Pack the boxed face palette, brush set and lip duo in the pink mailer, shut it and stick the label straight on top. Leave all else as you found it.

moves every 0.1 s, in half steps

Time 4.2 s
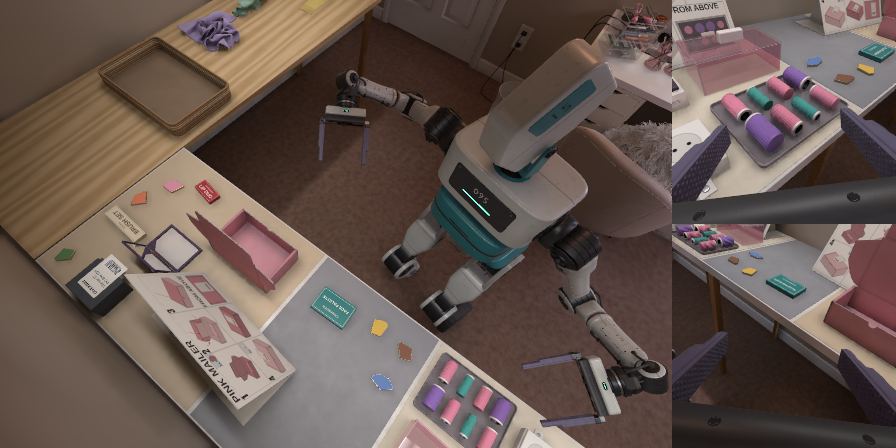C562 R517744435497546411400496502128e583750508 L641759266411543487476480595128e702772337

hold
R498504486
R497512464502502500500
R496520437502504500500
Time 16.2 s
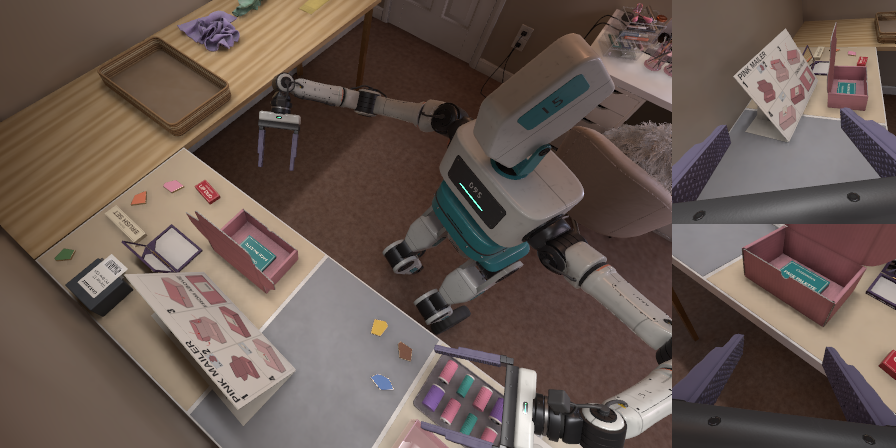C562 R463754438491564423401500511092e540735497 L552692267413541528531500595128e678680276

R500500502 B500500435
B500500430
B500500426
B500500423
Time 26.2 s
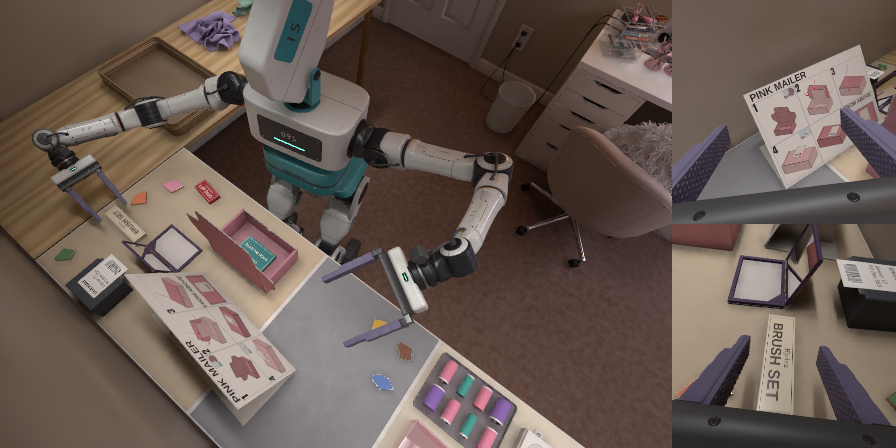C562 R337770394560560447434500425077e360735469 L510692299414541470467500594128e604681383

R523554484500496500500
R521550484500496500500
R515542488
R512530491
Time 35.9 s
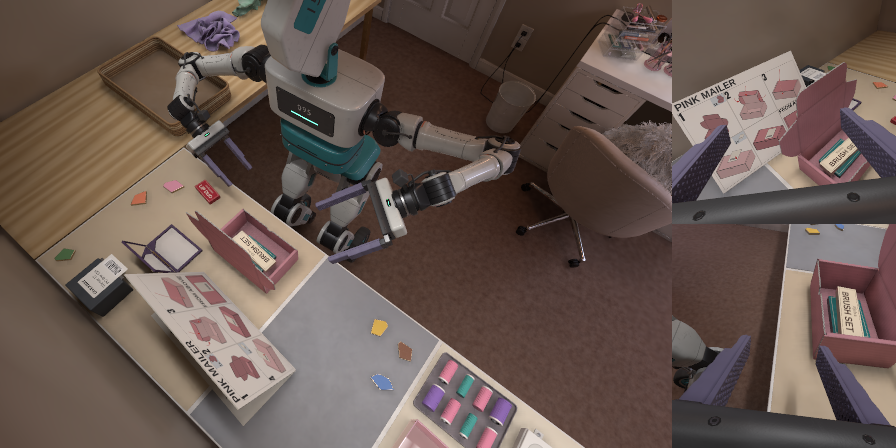C562 R432756425564557449437500422076e382736533 L503691344411541479477500597128e617689404

R399534517500510500500e517492543
R397534518500510500500
R399534517500510500500
R405532516500510500500
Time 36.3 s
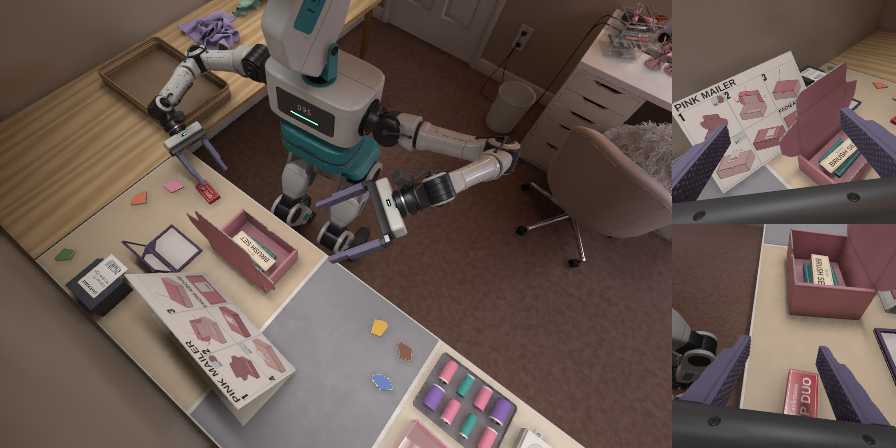C562 R409764429560556443431500427076e386737540 L503691344411541479477500597128e617689404

R423526513500508500500
R444520508500506500500
R472510503
hold
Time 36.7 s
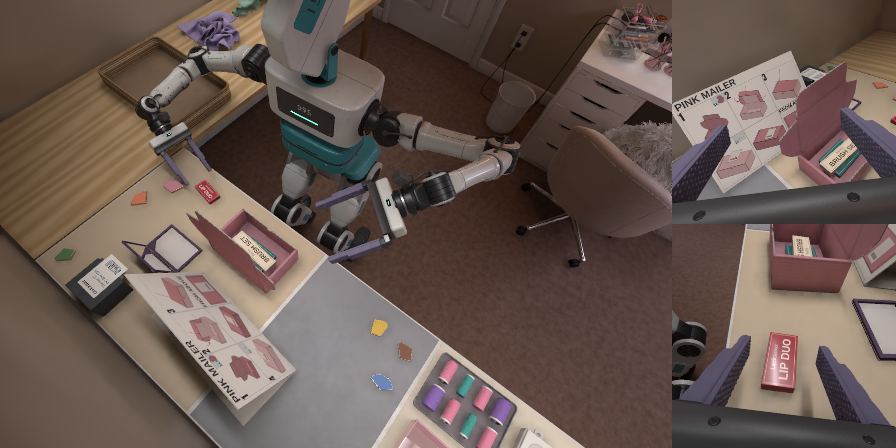C562 R397768431558555440428500430076e387738540 L503691344411541479477500597128e617689404

R500500500
hold
R501504498
R510522489
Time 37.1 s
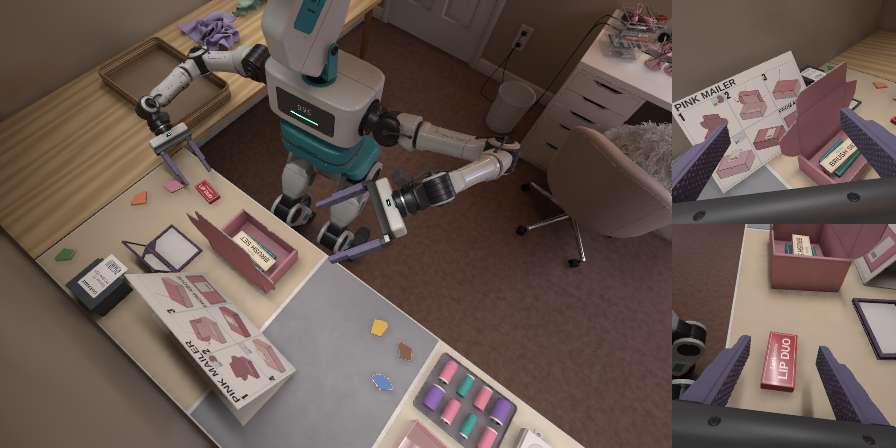C562 R397769431558556441428500430076e387738540 L503691344411541479477500597128e617689404

R518540483
R522550480
R521550478500502500500
R516540483
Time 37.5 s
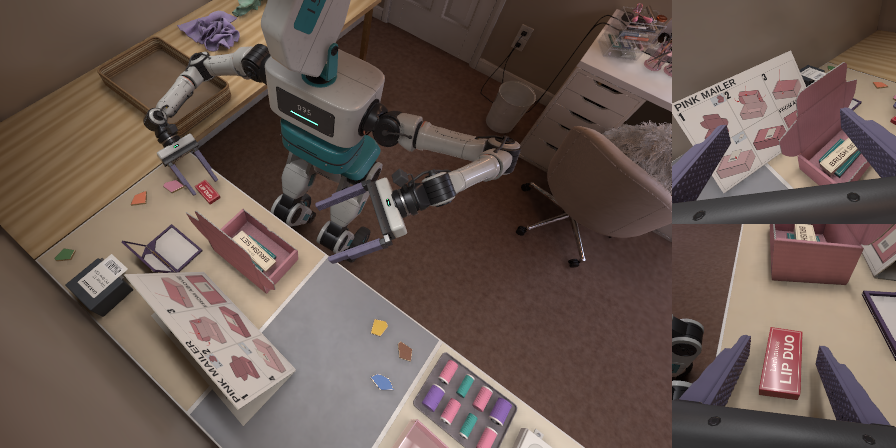C562 R402779427558556440428500431076e388743538 L503691344411541479477500597128e617689404

R510528489
R503514495
hold
R500500500
R500500500500500500460
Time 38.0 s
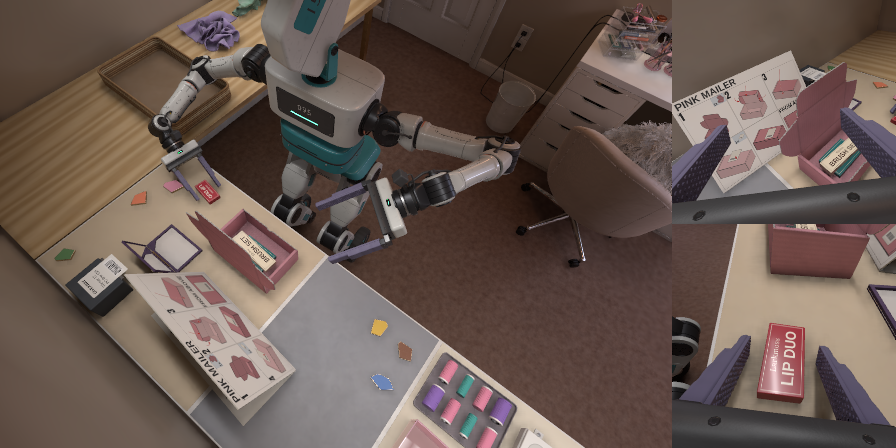C562 R403782425557556440428500431076e389745537 L503691344411541479477500597128e617689404

R500500500500500500460
R500500500500500500460
hold
R500500500500500500471
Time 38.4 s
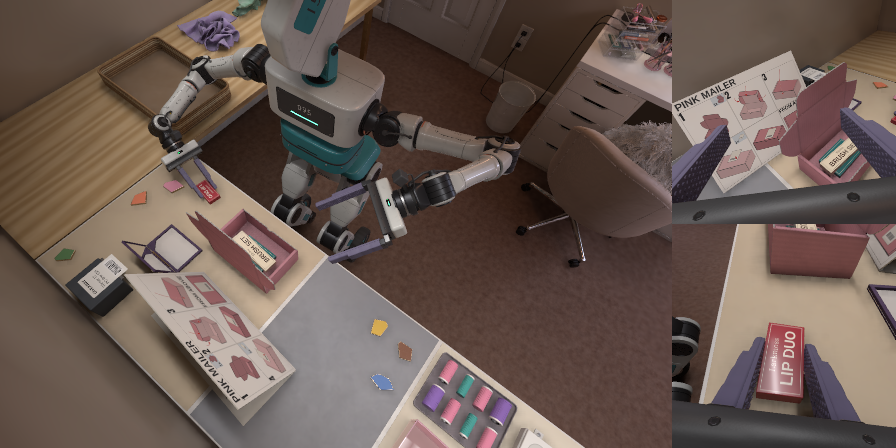C562 R403782425557556440428500431044e389745537 L503691344411541479477500597128e617689404

hold
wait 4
R500476500
R503450497
R512432482500498500500
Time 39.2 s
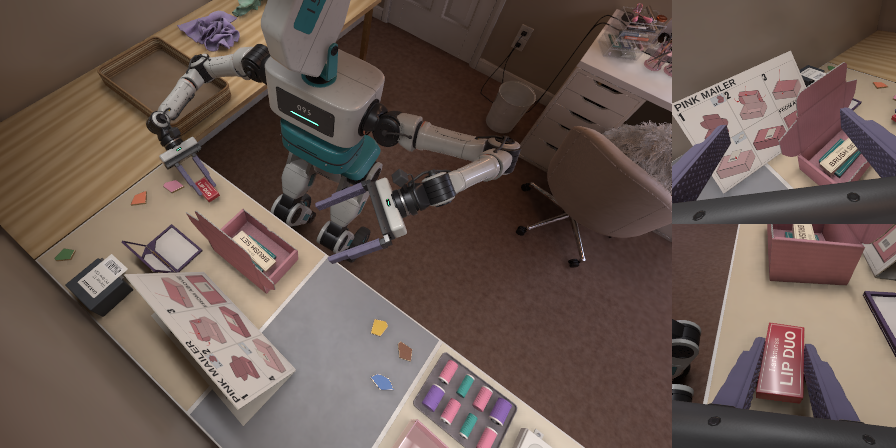C562 R403777425557556440428500431044e388743537 L503691344411541479477500597128e617689404

R522424465
R533424450500496500500
R539428441498494500500
R545434435
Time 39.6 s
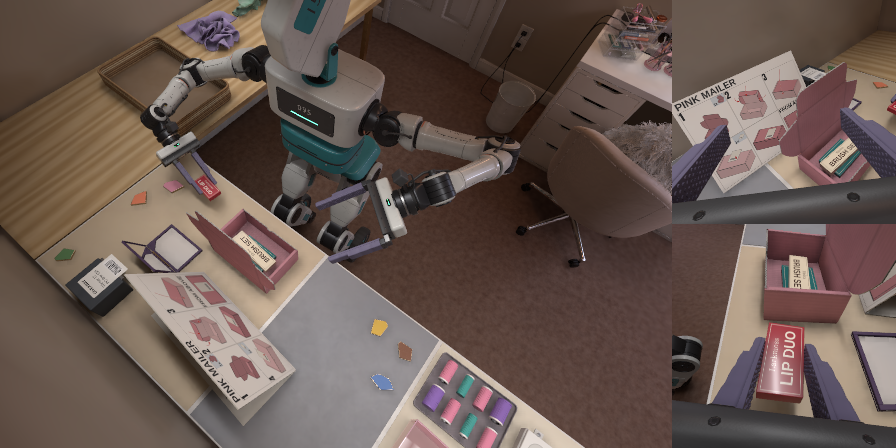C562 R410761415559556442430500429044e382741526 L503691344411541479477500597128e617689404

R550444429498498499500
R555456424498498499500
R559470423500498498500
R563486422500498500500
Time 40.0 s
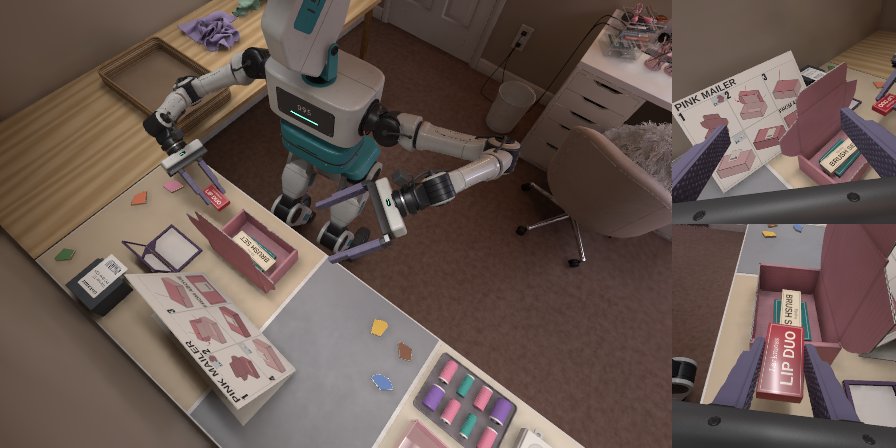C562 R422751399561556444432501427044e380745505 L503691344411541479476500597128e617689404

R565500422
R567512423498500499500
R568520425498498499500
R568526427
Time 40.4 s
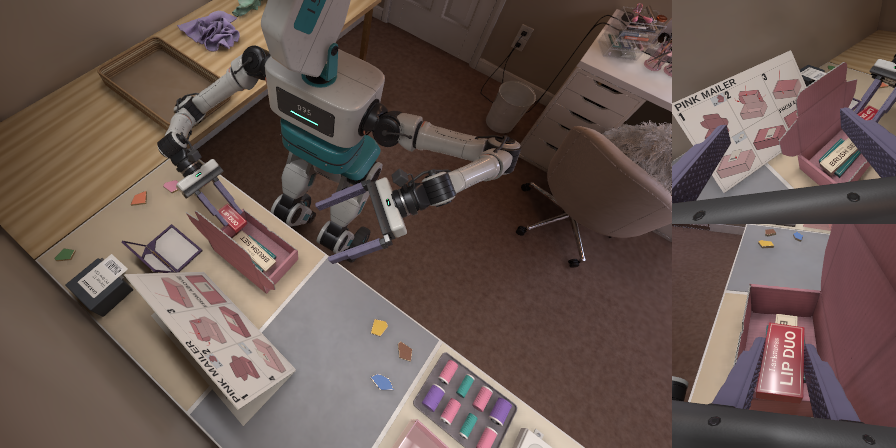C562 R437753382562556445433501425044e384749485 L503691344411541479476500597128e617689404

R565526432e540520430
R554522445498500500500
R537518460
R519510479
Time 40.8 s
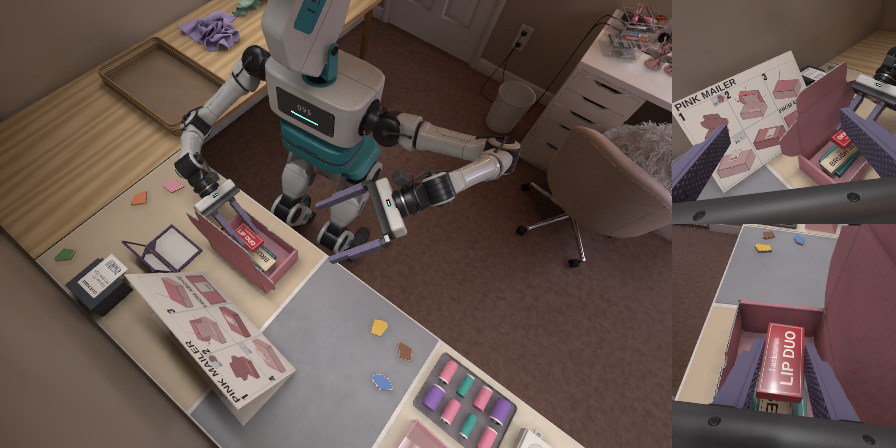C562 R450758369562556445434500425044e392751472 L503692344411541479477500597128e617689404

R505502495500500500500
hold
hold
hold
R500502500
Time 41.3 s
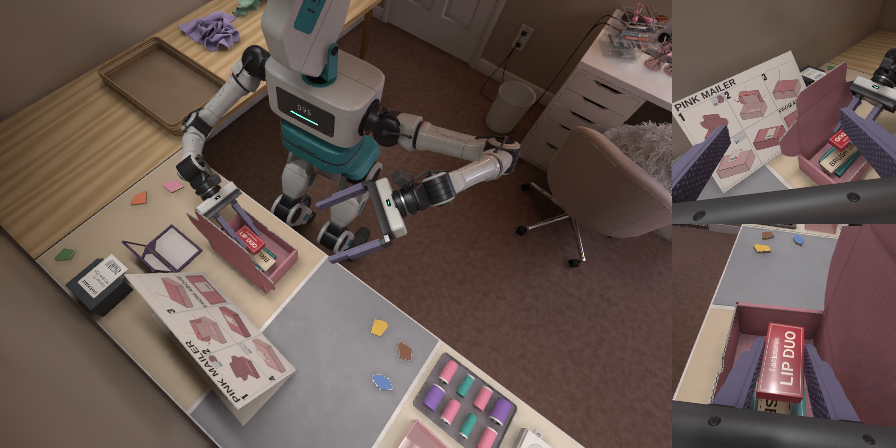C562 R450758368562556445434500425044e392752472 L503691344411541479477500597128e617689404

hold
R500502498
hold
hold
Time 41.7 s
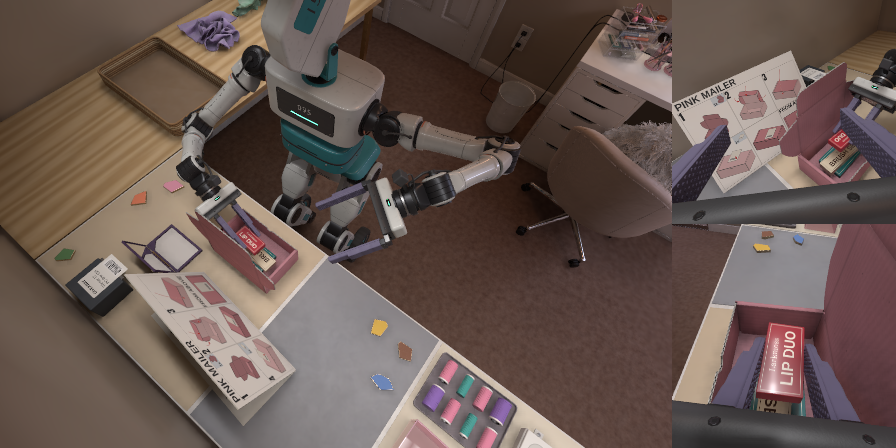C562 R450758368562556445434500425044e392752472 L503691344411541479477500597128e617689404

hold
R500524500
R500548500
R500556500
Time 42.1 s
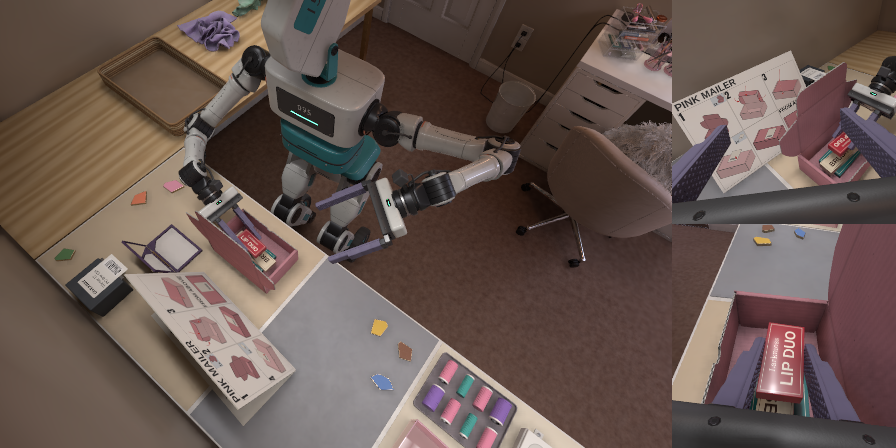C562 R450765368562556445434500425044e393754473 L503691344411541479477500597128e617689404

R500554500
R500544500
R500528500500500500511
R500514500
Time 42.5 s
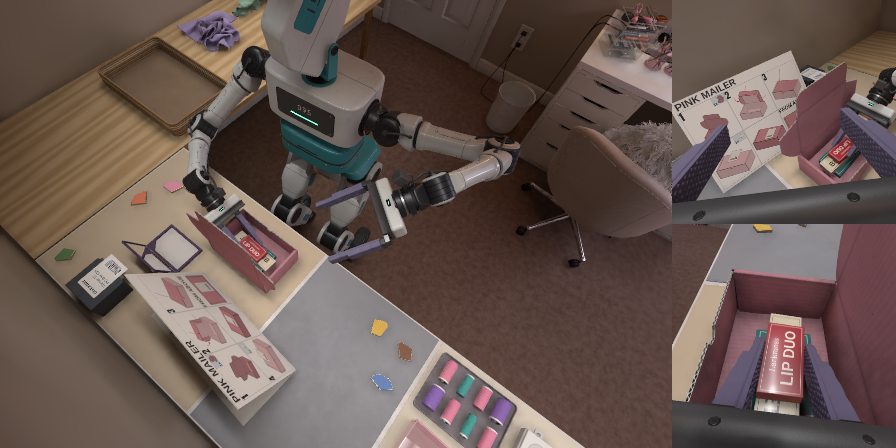C562 R450773368562556445434500425044e395757476 L503691344411541479477500597128e617689404

hold
hold
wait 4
R500498500
hold
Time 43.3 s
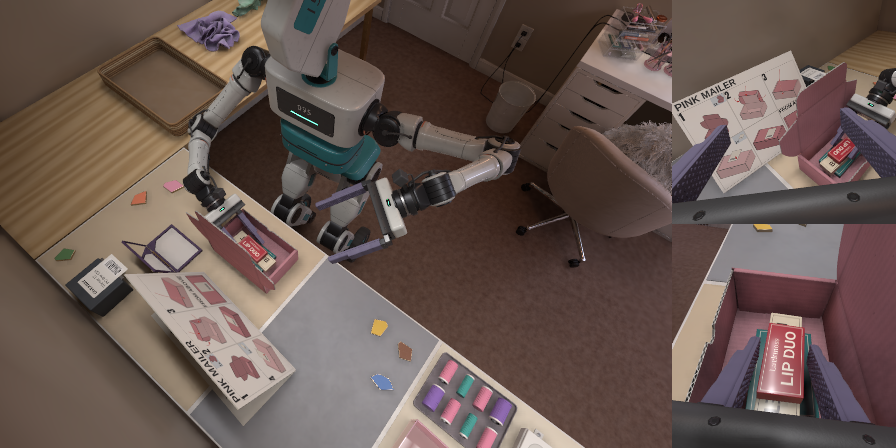C562 R451773368562556445434500425055e395757476 L503691344411541479477500597128e617689404

R498498500
hold
R500500500
R500496500 L500504500500502500495
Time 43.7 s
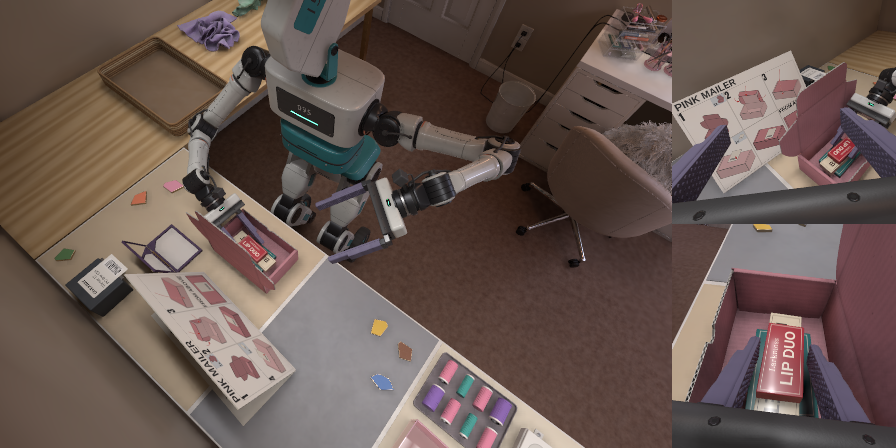C562 R450773368562556445434500425055e395757476 L503692344411541479477500597128e617689404

R500474500 L500526502500508502500
R500446500500500500494 L497550505500516502485
R496426507 L491572504499526502500
R488416518500500498500 L486584503500532500489
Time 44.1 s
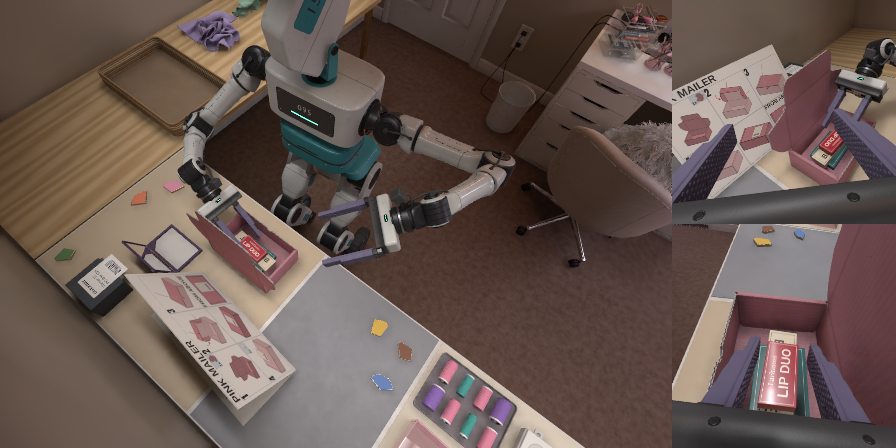C562 R449760369562556445434500425055e392753474 L502704345408539493492500600104e616698400

R475418531497498495500 L481578499499532496500e456614433
R465426542494498493500 L478568493499530490489e433616424
R454426547494498491500 L468558489498530486500
R446424547493496489492 L462550487497530482490
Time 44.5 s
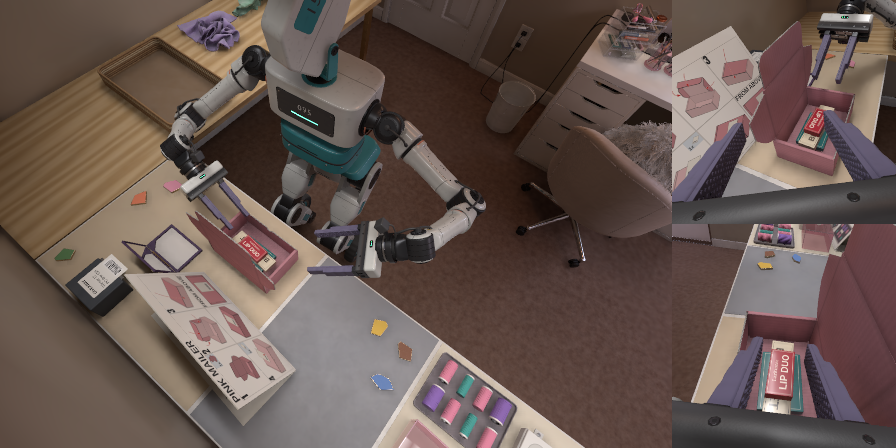C562 R441743379565550443434500425041e386748479 L496718343412546514517501599082e603721384

R441422542493496489500e479482530 L457542484497528478500
R436422539492496492500e483482523 L454532481494526477489
R431424528491496490500e483478515 L453526477492524475500
R425426513491496488491 L452520475490522476488
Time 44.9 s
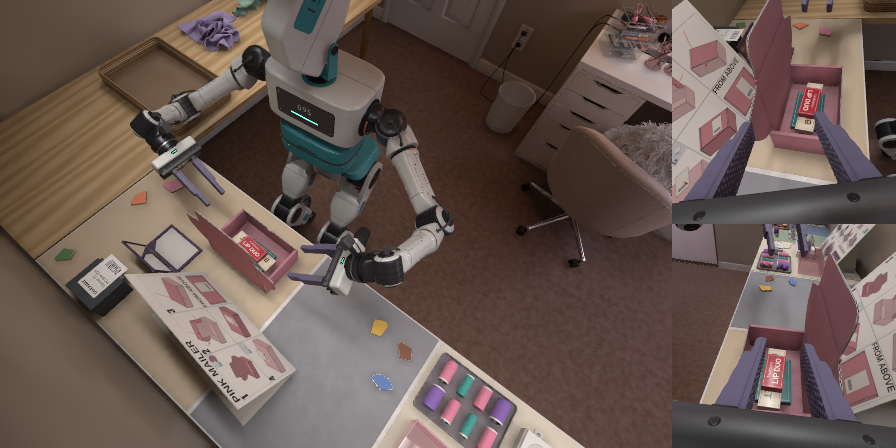C562 R426726386570541442436500423033e381743485 L485725338427561529537500593060e579723370

R429438481490496484500 L452516473488522476500
R441450447487494483500 L451514471487520474486
R466472432488496486500 L455514470485520475500
R491492440491498490500 L460514471484520477488
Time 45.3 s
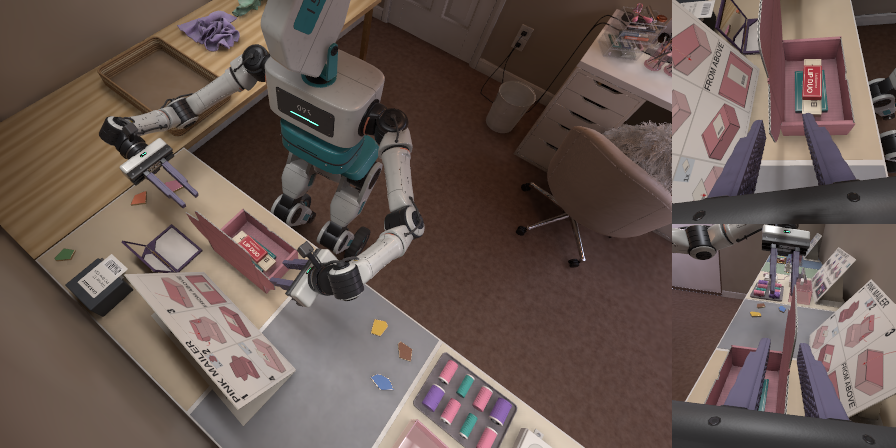C562 R415716375576528442439501420032e382739476 L475729332445577534553500585034e556713363

R503502462 L470516479485518483500
L480520487489516488500
R501500498500502500500 L492516492494510493500
R500500500
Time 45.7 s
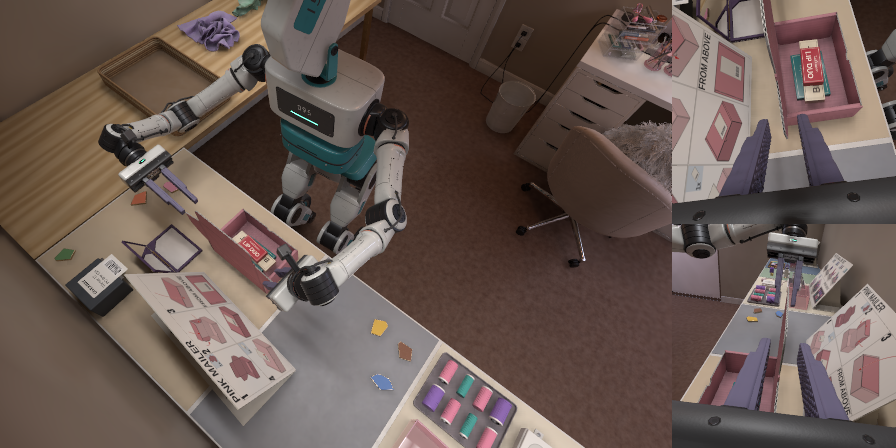C562 R415717372577526442439501420032e384739472 L471732330455583534561500579032e542705363

hold
hold
hold
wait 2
L498502499
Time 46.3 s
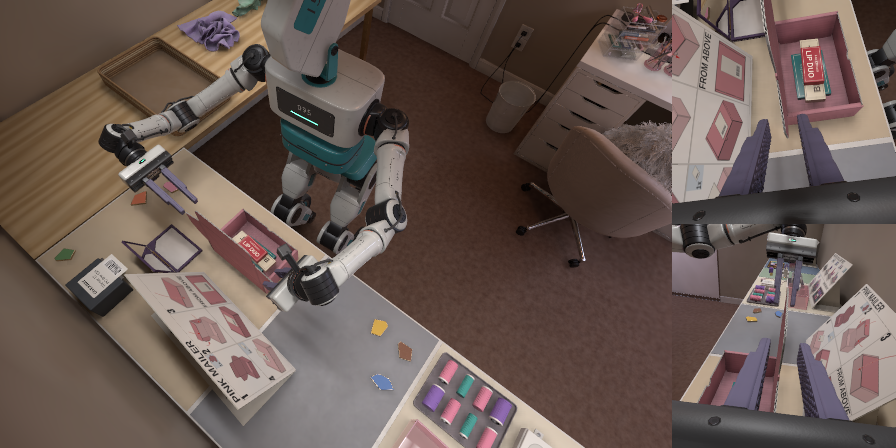C562 R415717372577526441439501421032e384739472 L471732330455583534561501579032e542706363

hold
L500500498
hold
hold
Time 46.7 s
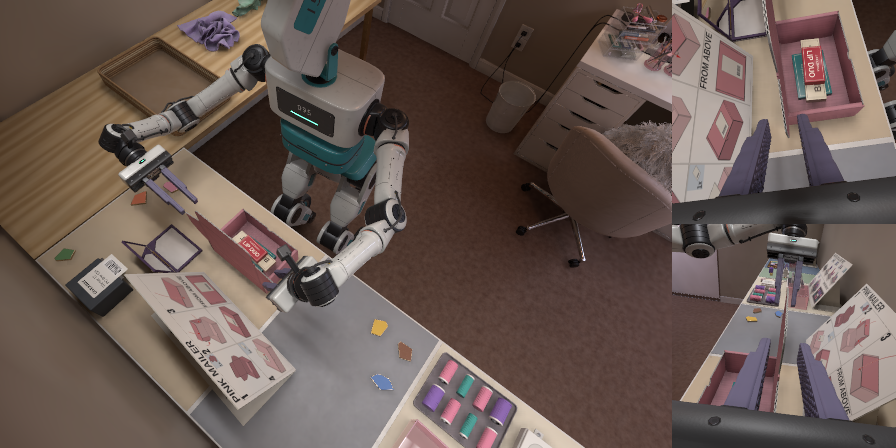C562 R415717372577526441439501421032e384739472 L471732329455583534561501579032e542705363

R514506488 L491516506
R529510476 L483532513
R536512472 L479540516
R536512472 L479538516
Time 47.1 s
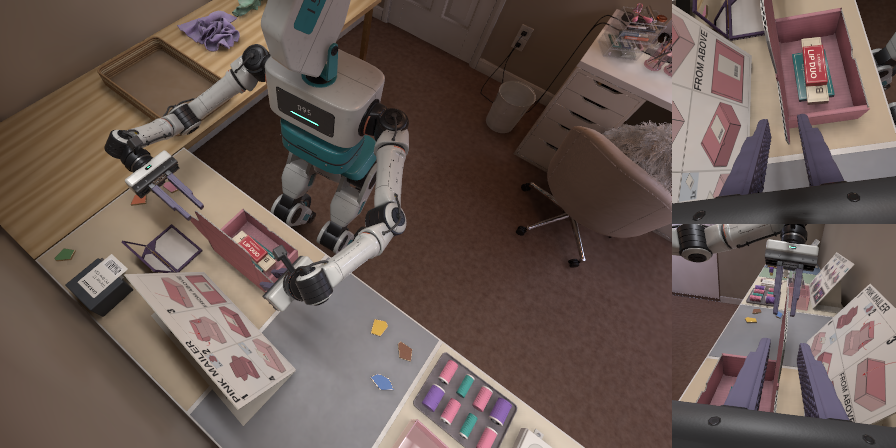C562 R421718368577526442439501421032e385740469 L468738331455583534561501579032e543710363

R533512475 L481534515
R528510479 L483530513
R515506488498500500500 L490518509
R505502497
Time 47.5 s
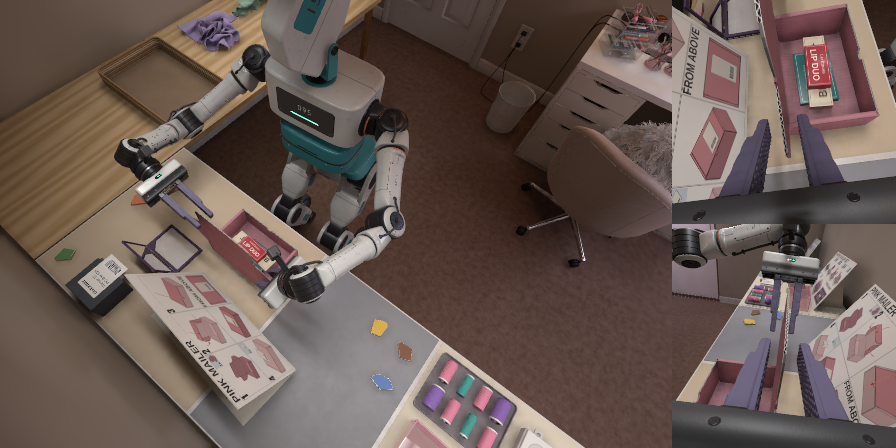C562 R426721363577526442439500420032e388741466 L465744334455583534561501579032e543714363

L500500500
R500498500500500500468 L502500500500500500468
R500500500
L500500500
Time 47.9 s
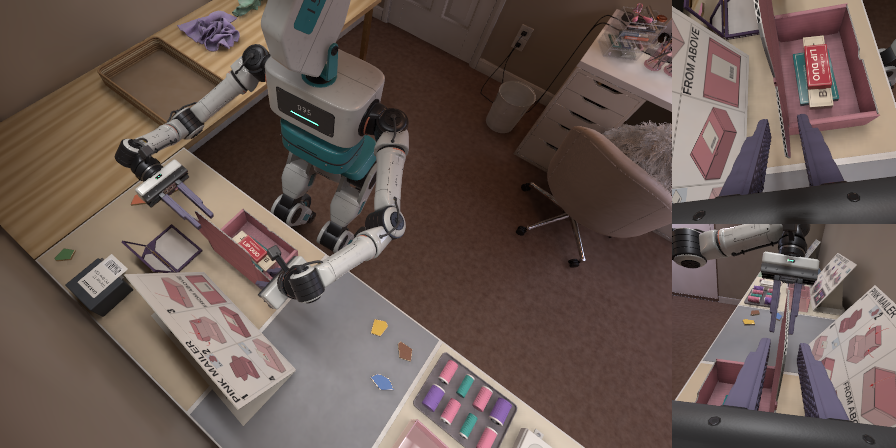C562 R426720363577526441439500420026e388741466 L465744334455583533561501579032e543714363

hold
hold
hold
hold
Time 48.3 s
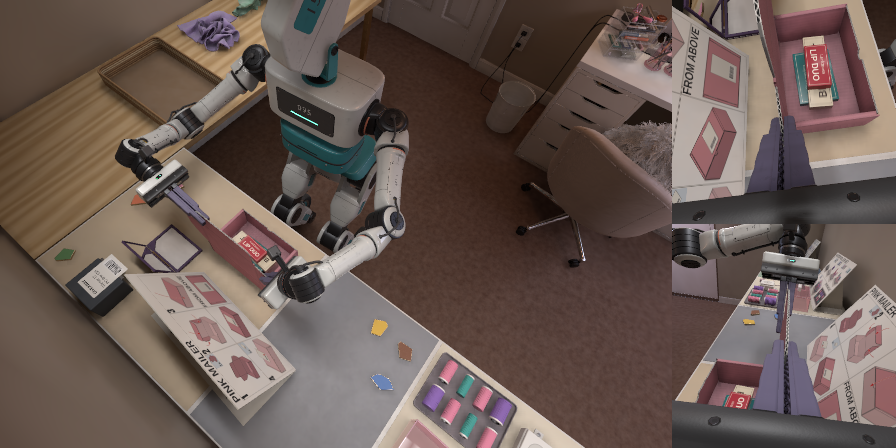C562 R427721363577526441439500421002e388741466 L465744334455583534561501579002e543714363

R501500504493500506500
R503500505485500512500
R506500507477500516500
R506502509474500521500
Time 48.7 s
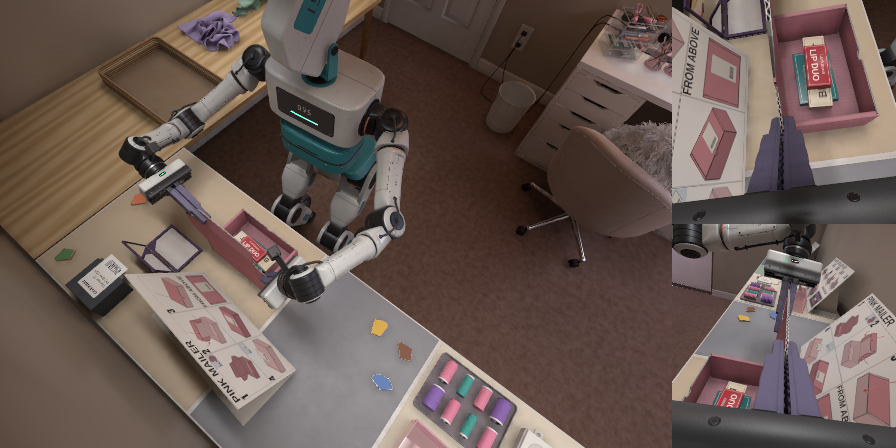C562 R427721365575526438440487421002e388743469 L465744334455583534561501579002e543714363

R507502511471500522500
R507504511471500522500
R506504509471500522500
R506506509471500524500e511526518
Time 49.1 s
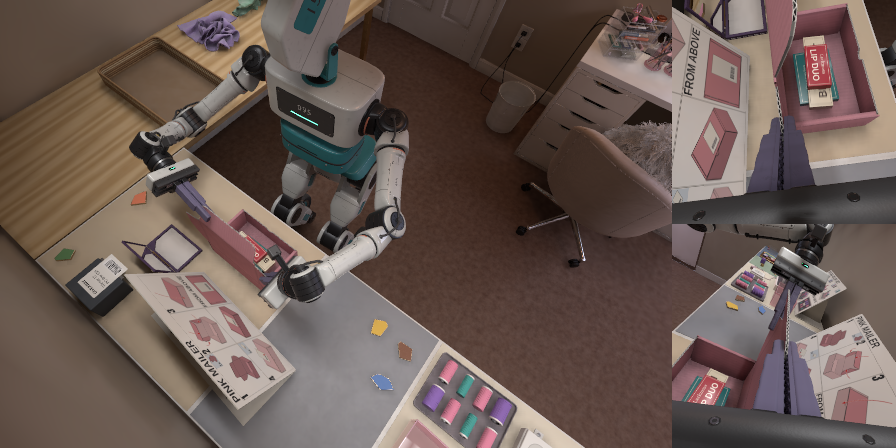C562 R429721367570524433444460427002e388747474 L464744334455583533561502579002e544715363

R506506509471500522500e511526518 L500500500501500498500
R506508507471498522500
R506508507471498522500
R506510507471500522500
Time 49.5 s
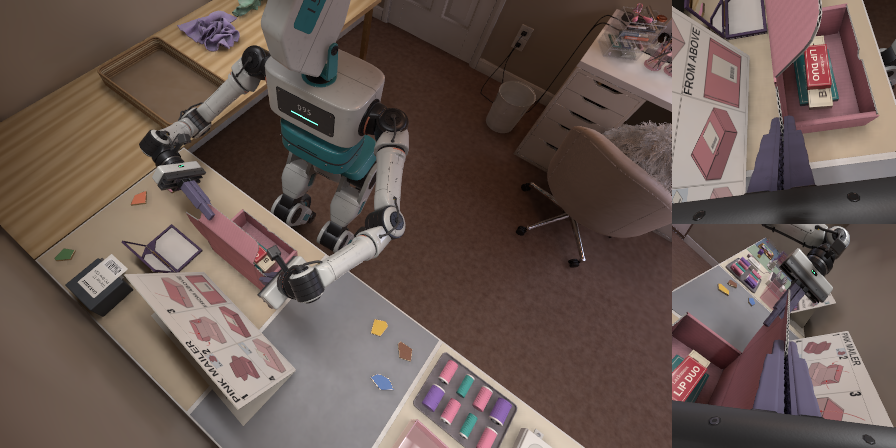C562 R430723369566520428453437439002e390753478 L464744334455583533561501579002e543714363

R506510507471500522500
R504510507471500522500
R503512505471500522500
R503512505471498522500
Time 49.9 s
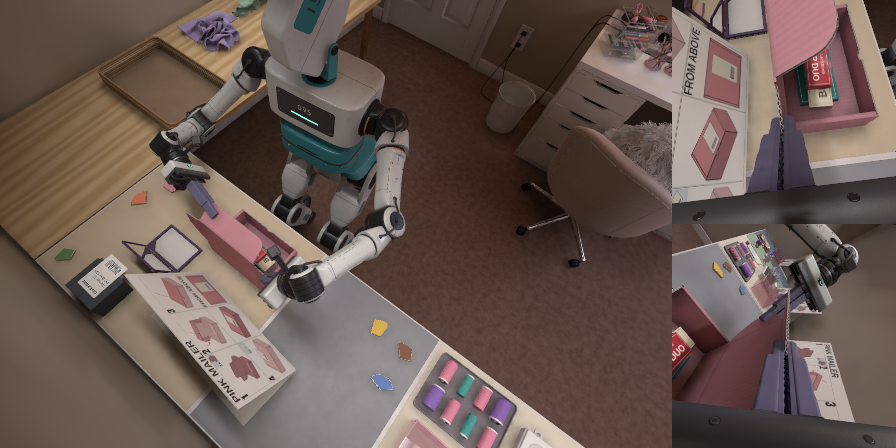C562 R431725370563514424465417456002e392758483 L464744334455583533561501579002e543714363

R503512503471500524500
R503512503471500522500
R503512503472500521500
R502512501472500521500
